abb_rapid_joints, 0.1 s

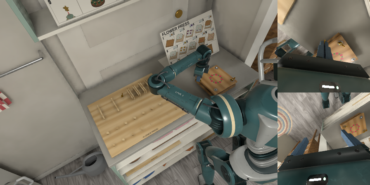R joints 156 51 -111 116 -40 102 -117, 287 -205 322, 0 0 -100, 0 100 0, 110. L joints 93 47 -84 116 -84 96 125, 395 170 104, -1 0 -100, 82 -57 -1, 2. Torso joints 339. Base. Camera -301 538 980, 62 0 -79, -15 -98 -12
T_ROB_R: MoveAbsJ [156.0,50.8,-111.1,116.1,-40.5,102.0,-117.2], vmax, fine, tool0;
T_ROB_R: g_MoveTo 110.0;
T_ROB_L: MoveAbsJ [93.1,47.1,-84.2,116.4,-83.9,96.5,125.2], vmax, fine, tool0;
T_ROB_L: g_MoveTo 2.3;
Set_torso [338.5];
Set_base [0.0,0.0,0.0];

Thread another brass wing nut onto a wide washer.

T_ROB_R: MoveAbsJ [155.9,50.9,-111.1,116.2,-40.5,101.9,-117.2], vmax, fine, tool0;
T_ROB_L: MoveAbsJ [93.7,36.1,-84.4,107.1,-84.6,96.1,138.8], vmax, fine, tool0;
T_ROB_L: g_MoveTo 0.5;
Set_base [-0.2,0.1,0.0];
